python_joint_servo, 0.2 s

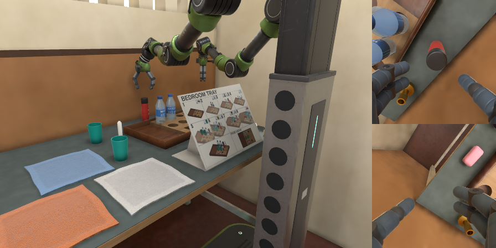R joints 14 40 78 -21 -83 -151, 705 -412 230, 0 0 -100, -69 73 0, 51, tips 0 -35 145, 12 34 147, -12 34 147. L joints -20 55 46 -31 -78 -126, 772 23 216, -2 -1 -100, 83 56 -2, 65, tips 0 42 145, 12 -40 147, -12 -41 146. Torso joints 651. Base. Camera -427 836 448, 69 -66 -31, -69 -72 0
right.servo_j([0.237, 0.694, 1.367, -0.360, -1.455, -2.637])
right.gripper.move(0.051)
right.move_thumb(0.000, -0.035, 0.145)
right.move_index(0.012, 0.034, 0.147)
right.move_middle(-0.012, 0.034, 0.147)
left.servo_j([-0.353, 0.967, 0.806, -0.544, -1.363, -2.193])
left.gripper.move(0.065)
left.move_thumb(0.000, 0.042, 0.145)
left.move_index(0.012, -0.040, 0.147)
left.move_middle(-0.012, -0.041, 0.146)
torso.move(0.651)
base.move(0.000, 0.000, 0.000)

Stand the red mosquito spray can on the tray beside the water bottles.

right.servo_j([0.237, 0.688, 1.365, -0.361, -1.448, -2.634])
right.move_middle(-0.012, 0.033, 0.147)
left.servo_j([-0.352, 0.964, 0.800, -0.545, -1.355, -2.189])
left.gripper.move(0.066)
left.move_index(0.012, -0.041, 0.147)
torso.move(0.626)
